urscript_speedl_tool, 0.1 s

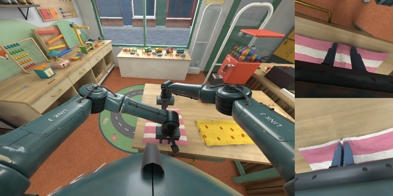R 117 556 455, 0 100 1, 100 0 -6, 4. L 96 549 224, 0 100 0, -100 0 6, 34. Base. Head 2 44. Camera 1369, 0 69 72, 100 0 0

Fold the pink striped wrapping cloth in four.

speedl(in_tool([0.000, 0.000, 0.000, 0.00, 0.00, 0.00]), a=5) # right
rq_move(254) # right
speedl(in_tool([-0.003, 0.000, -0.006, 0.00, 0.00, 0.00]), a=5) # left
rq_move(125) # left
set_base([0.000, 0.000, 0.00])
set_head([0.00, 0.00])
